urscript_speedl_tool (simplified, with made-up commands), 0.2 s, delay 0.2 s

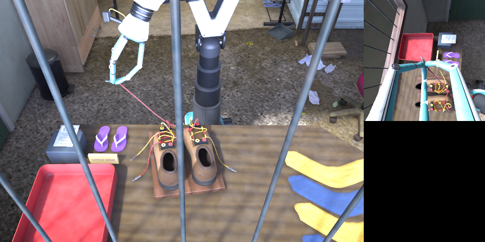R -214 608 759, -44 85 -28, 34 45 83, 1, tips 0 -5 199, 8 5 199, -5 3 199. Base. Camera 1835, -1 72 69, 100 2 0

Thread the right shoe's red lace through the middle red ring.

speedl(in_tool([0.001, 0.003, 0.000, 0.00, 0.00, 0.00]), a=5)
rq_move(255)
set_thumb([0.000, 0.000, 0.000])
set_index([0.000, 0.000, 0.000])
set_middle([0.000, 0.000, 0.000])
set_base([0.000, 0.000, 0.00])
